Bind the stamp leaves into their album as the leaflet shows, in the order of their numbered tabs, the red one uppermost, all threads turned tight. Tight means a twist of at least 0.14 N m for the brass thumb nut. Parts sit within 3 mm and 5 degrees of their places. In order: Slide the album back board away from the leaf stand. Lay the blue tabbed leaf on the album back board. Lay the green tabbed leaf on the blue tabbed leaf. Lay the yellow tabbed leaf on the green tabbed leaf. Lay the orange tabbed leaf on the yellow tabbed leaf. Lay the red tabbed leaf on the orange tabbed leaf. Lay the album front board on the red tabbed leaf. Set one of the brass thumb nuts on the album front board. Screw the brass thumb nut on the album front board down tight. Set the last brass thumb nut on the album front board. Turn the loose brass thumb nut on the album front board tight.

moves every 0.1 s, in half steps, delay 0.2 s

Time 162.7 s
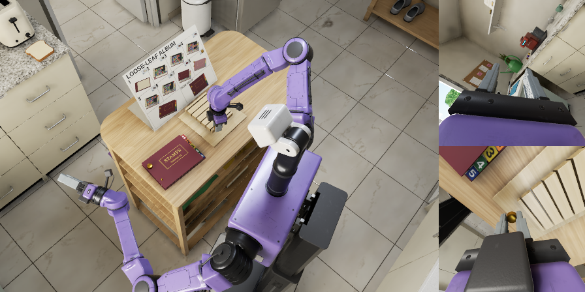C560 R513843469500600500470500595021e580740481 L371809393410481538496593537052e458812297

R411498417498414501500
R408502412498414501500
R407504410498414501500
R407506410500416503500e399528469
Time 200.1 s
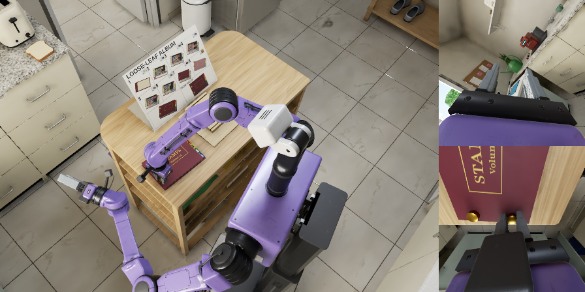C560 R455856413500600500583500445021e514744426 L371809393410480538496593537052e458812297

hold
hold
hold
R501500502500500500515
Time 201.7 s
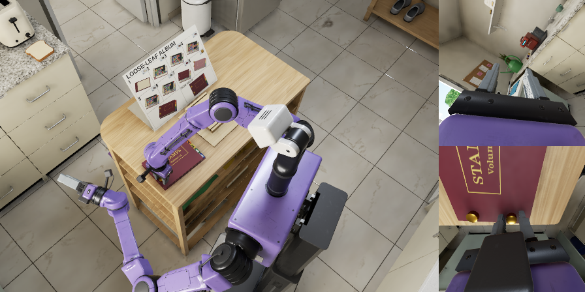C560 R455856413500600500589500453031e514744428 L371809393410480538496593537052e458812297

R500500500500460500500
hold
hold
hold
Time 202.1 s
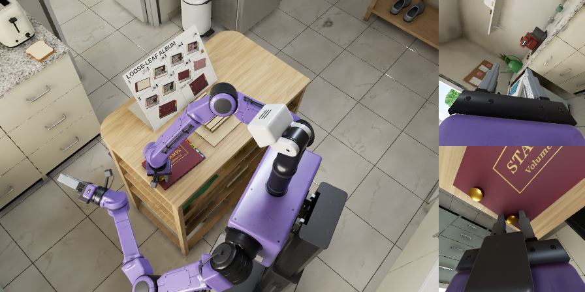C560 R455856413500600500600500508031e514746434 L371809393410481538496593537052e458812297

R500500500500508500469
R500500500500512500500
R500498500500516500500
R500498500500518500500
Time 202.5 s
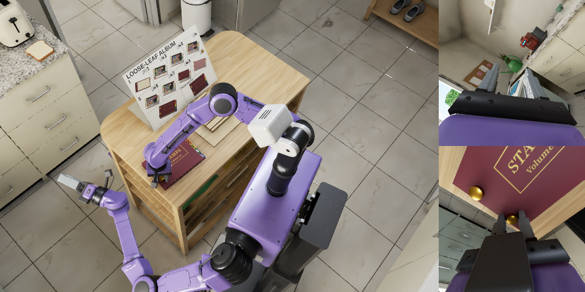C560 R455857413500600500600500508021e514746434 L371809393410481538496593537052e458812297

R500498500500518500500
R500498500500516500500
R500500500500496500500
hold
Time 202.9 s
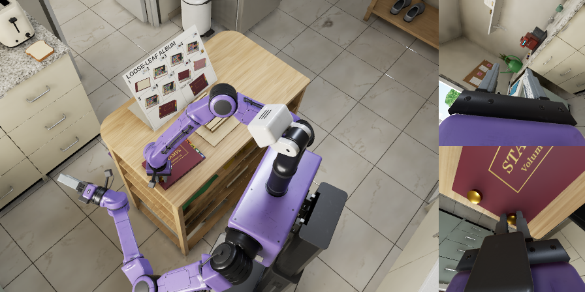C560 R455856413500600500600500498021e514746433 L371809393410481538496593537052e458812297

hold
hold
hold
R500500500500528500500
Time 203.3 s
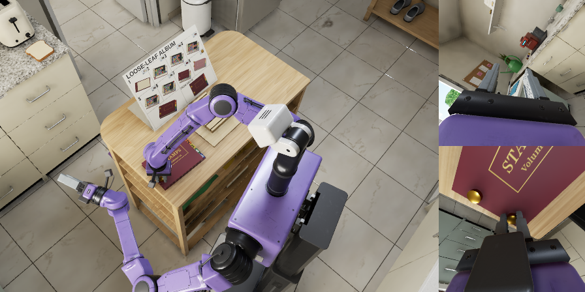C560 R455856413500600500600500499021e514746433 L371809393410480538496593537052e458812297

R500500500500554500500
R500500500500564500500
R500500500500554500500
R500500500500538500500e500496490
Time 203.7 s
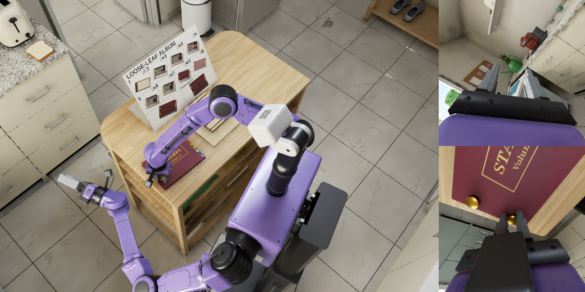C560 R455857413500600500598500479022e514745431 L371809393410480538496593537052e458812297

R501500502500526500500
R501500502500514500500
hold
hold
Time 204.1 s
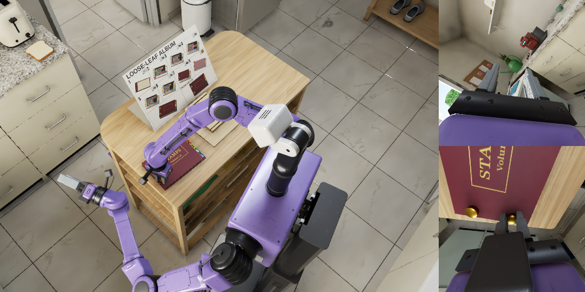C560 R455857413500600500590500457021e514744428 L371809393410480538496593537052e458812297

R500500500500500500519
hold
hold
hold
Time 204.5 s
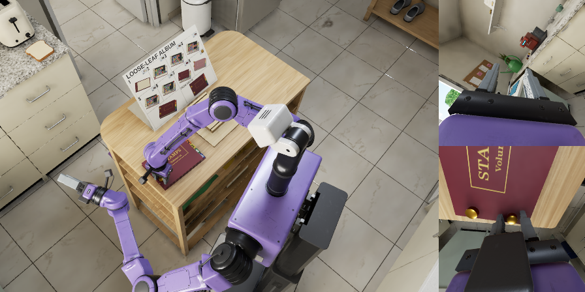C560 R455857413500600500590500456040e514744428 L371809393410481538496593537052e458812297

R502498499
R502490499
R500480500
R497466502501498502500
R494456505502496506500
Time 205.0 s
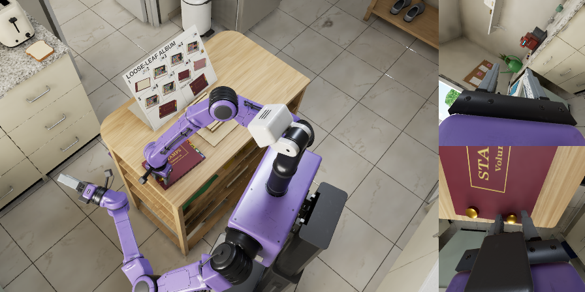C560 R455856413500600500590500456040e514744428 L371809393410481538496593537052e458812297

R483448508503490510500
R474446509503486518500
R464450512505480524500
R457452516506476528500e522472509
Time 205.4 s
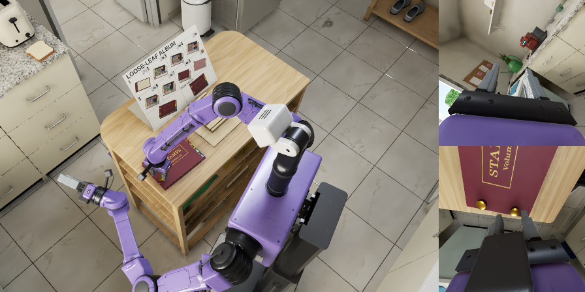C560 R453847414496600501591504460040e517739428 L371809393410480538496593537052e458812297

R452456516507474530500e520476510
R452456516507474532500e518478511
R452456516507474532500
R454456515507474532500
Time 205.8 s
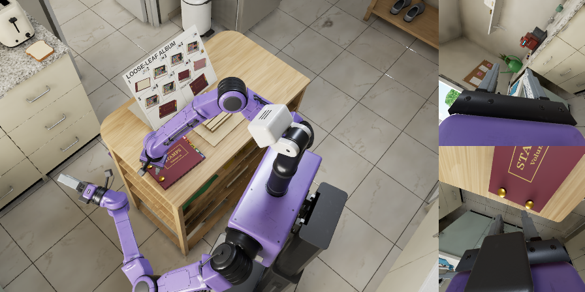C560 R445839417478597503594522474040e520733429 L371809393410480538496593537052e458812297

R452456516507474532500
R455456517507474532500
R457460516507476530500
R462464513507478525500
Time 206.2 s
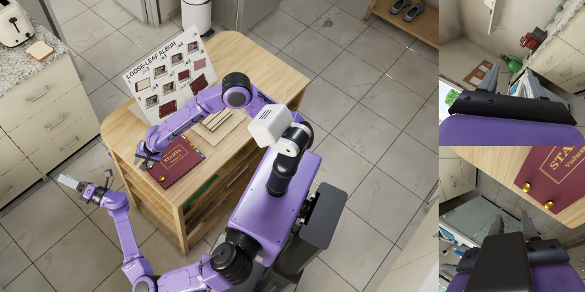C560 R436831419458591502590542491040e524730431 L371809393410480538496593537052e458812297

R472472509505484519500
R481480505502488513500
R490490503502494509500
hold
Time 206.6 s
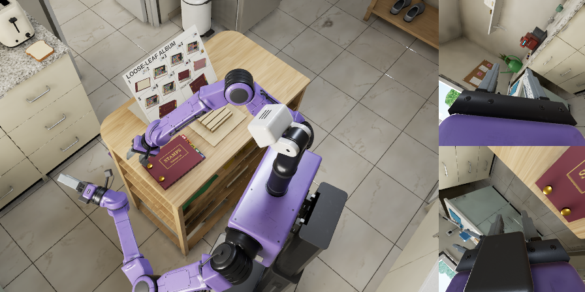C560 R429825422445584499583555504040e526728433 L371809393410480538496593537052e458812297

hold
hold
hold
hold
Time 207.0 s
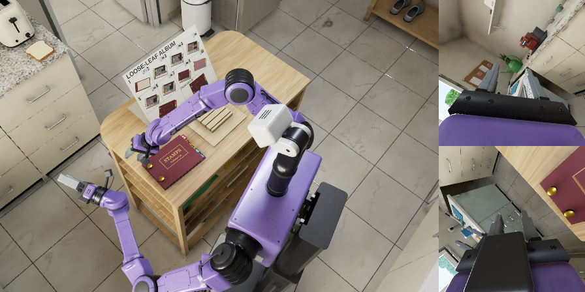C560 R428824422443582498582557506040e526728433 L371809393410480538496593537052e458812297

hold
hold
hold
hold
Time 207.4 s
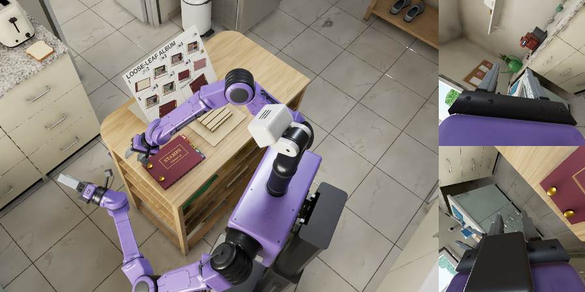C560 R428824422443582498582557506040e526728433 L371809393410480538496593537052e458812297

hold
hold
hold
hold
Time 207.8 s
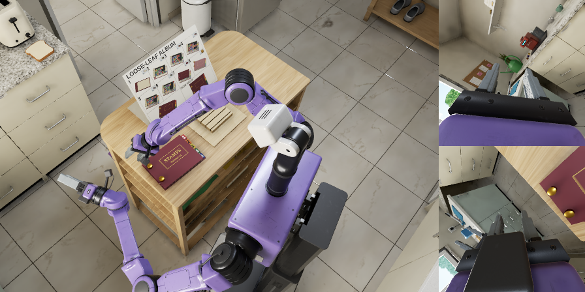C560 R428824422443582498582557506040e526728433 L371809393410480538496593537052e458812297

done
